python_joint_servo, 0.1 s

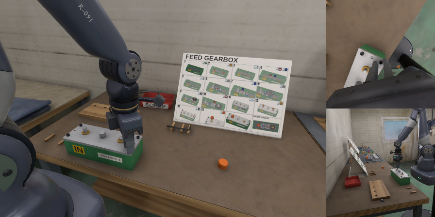R joints 22 17 127 0 36 -156, 292 -91 81, 0 0 -100, -72 -70 0, 17. Torso joints 542. Base. Camera -19 -273 394, 85 24 -48, 28 -96 2
arm.servo_j([0.378, 0.294, 2.222, 0.005, 0.625, -2.721])
arm.gripper.move(0.017)
torso.move(0.542)
base.move(0.000, 0.000, 0.000)

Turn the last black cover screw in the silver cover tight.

arm.servo_j([0.379, 0.294, 2.220, 0.004, 0.627, -2.900])
arm.gripper.move(0.002)
